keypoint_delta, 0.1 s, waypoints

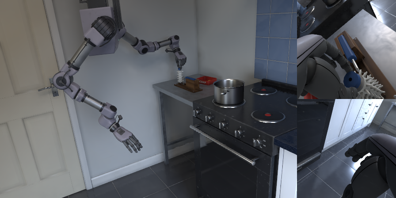R -163 719 1264, 31 95 10, 68 -15 -72, 96, tips 15 -12 123, 26 105 124, 5 106 125, -16 106 122, -40 102 103. L 222 471 2068, 1 100 0, -42 0 91, 13, tips 14 -26 124, 22 -64 125, 5 -45 63, -12 -43 56, -28 -40 51. Camera 1476, -3 33 94, 99 10 0

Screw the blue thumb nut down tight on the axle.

R500500500499499500499499500 L500500499510500490487500510t503483496i499516495m500500501r500500500l500500500
